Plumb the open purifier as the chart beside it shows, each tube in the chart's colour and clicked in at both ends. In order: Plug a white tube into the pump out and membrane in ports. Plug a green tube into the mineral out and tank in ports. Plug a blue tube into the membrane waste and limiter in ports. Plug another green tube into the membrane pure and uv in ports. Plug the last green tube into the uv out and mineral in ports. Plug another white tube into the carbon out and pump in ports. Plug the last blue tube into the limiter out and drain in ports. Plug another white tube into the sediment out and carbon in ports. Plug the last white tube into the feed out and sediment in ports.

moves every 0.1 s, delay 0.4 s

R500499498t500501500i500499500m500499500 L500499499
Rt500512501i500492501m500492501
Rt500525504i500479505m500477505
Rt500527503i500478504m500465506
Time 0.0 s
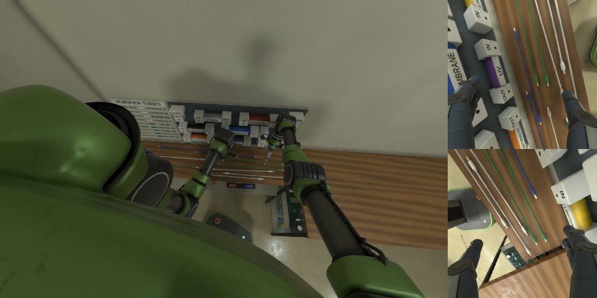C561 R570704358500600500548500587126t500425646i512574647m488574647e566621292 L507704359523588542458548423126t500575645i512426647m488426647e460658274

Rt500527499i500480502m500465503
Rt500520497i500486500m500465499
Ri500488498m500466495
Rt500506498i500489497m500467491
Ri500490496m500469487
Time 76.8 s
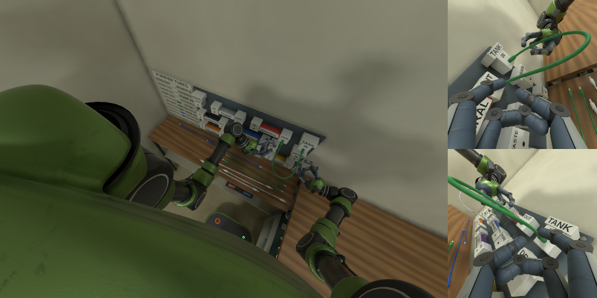C561 R598683324446475581566428522000t500498642i512533647m488479598e575654234 L559676343596527498478574437000t500498639i512465646m488521598e464657282

R449544475477510491500 L445535464500485514500
R446541474477510491500 L445535464500485514500
R446539471477510491500 L445535463500485514500
R447536465478511492500 L445534464499485514500
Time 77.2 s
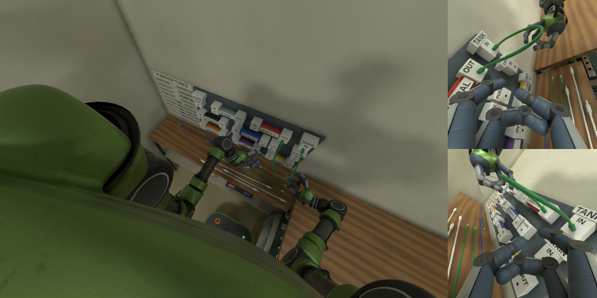C561 R585700315455501589563430533000t500498642i512533647m488479598e559658222 L541688332590541513478571433000t500498639i512465647m488521598e454658263

R449534460479511492500 L446533465499485514500
R452531454481512492500 L447532466500485513500
R455529449482512492500 L448531466500486513500
R459526446483511493500 L451530467500487513500
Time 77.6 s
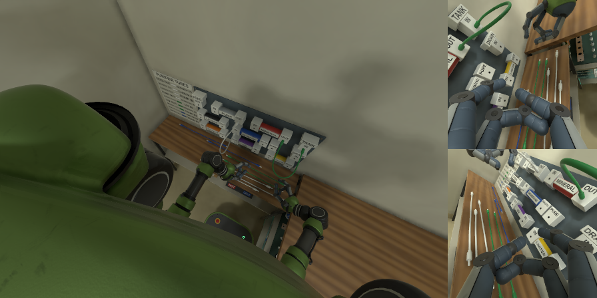C560 R569713306466528590561433543000t500498642i512533647m488479598e544657207 L524700321580554527479567429000t500498639i512465647m488521598e444653245

R462523446485510494500 L454527469500488512500
R468520451487509495500 L459524473500489511500
R475516458489507495500 L466520478500491509500
R485511471493505497500 L477513485500494506500
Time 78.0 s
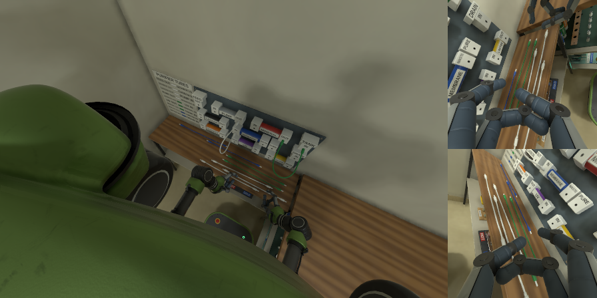C560 R555722291481547586561437548000t500498642i512533647m488479598e534650188 L508710312567564538481564426000t500498639i512465647m488521598e438645230

hold
R497502494
hold
hold
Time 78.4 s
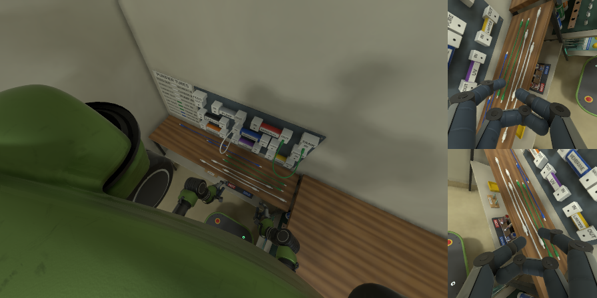C560 R548727279489557581562440550000t500498642i512533647m488479598e537644173 L498715306558569543482563424000t500498639i512465647m488521598e436639221

hold
hold
hold
R501501501 L501500501
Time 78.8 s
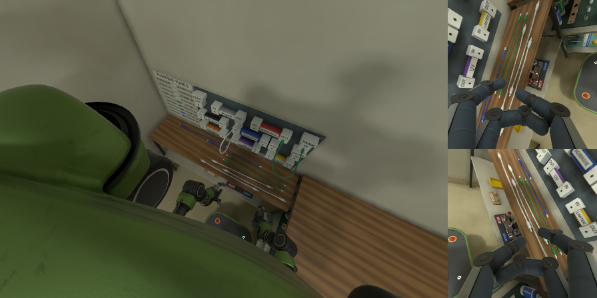C560 R547728277490558581562440550000t500498642i512533647m488479598e537643171 L497716305557570544482562424000t500498639i512465647m488521598e435638219

R501501502 L501501501
hold
L501501501
R500501501
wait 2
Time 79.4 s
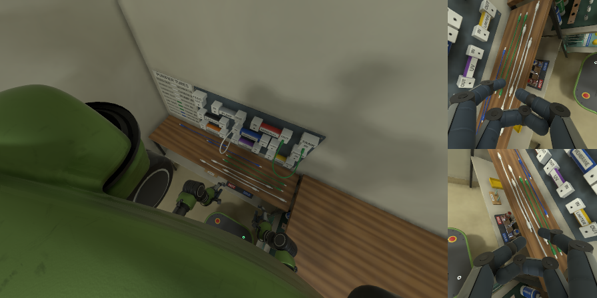C560 R547728278490558581562440550000t500498642i512533647m488479598e537643171 L497716305557570544482562424000t500498639i512465647m488521598e435638220

hold
B503503500
B513509500
R500500501 B526518500
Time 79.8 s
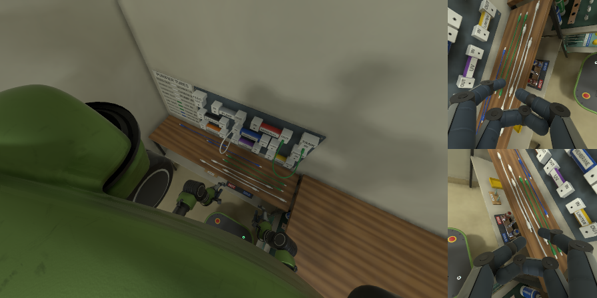C560 R547728278490558581562440550000t500498642i512533647m488479598e538643171 L497716305557570544482562424000t500498639i512465647m488521598e435638220

B538526501
B545532501
B547533501
B543530500
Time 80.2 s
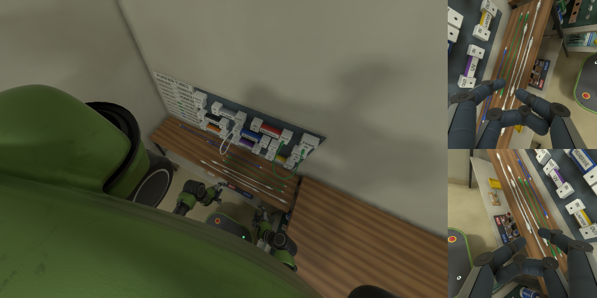C560 R547728280490557581562440550000t500498642i512533647m488479598e537643175 L497716307557570544482563425000t500498639i512465647m488521598e435639224

B535525500
B523517500
B510507500
hold
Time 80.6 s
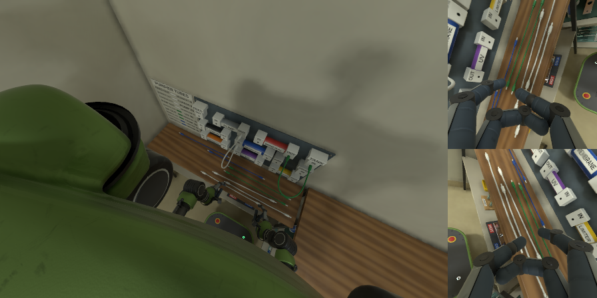C561 R547728277490558581562440551000t500498642i512533647m488479598e538643169 L497717304557570543482562424000t500498639i512465647m488521598e435638217

hold
hold
hold
hold
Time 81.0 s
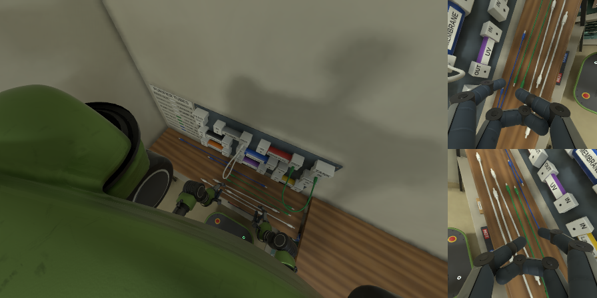C561 R547728276490558581562440551000t500498642i512533647m488479598e537643169 L497716304557570544482562424000t500498639i512465647m488521598e435638218

hold
hold
hold
hold
